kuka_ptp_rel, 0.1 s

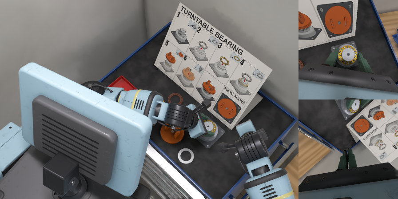R joints 102 70 -79 121 -106 75 -91, 478 -316 196, 56 10 -82, 46 78 41, 5. L joints 79 -2 -77 84 -134 72 40, 485 -167 60, 42 -40 -82, -68 -73 1, 56. Torso joints 511. Base. Camera -36 -322 1332, 35 28 -89, 53 -85 -6

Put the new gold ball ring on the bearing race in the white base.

R: GRIP(0.4)
L: PTP_REL {A1 -0.01, A2 -0.05, A3 0.01, A4 -0.04, A5 -0.04, A6 -0.10, A7 0.00}
L: GRIP(72.3)
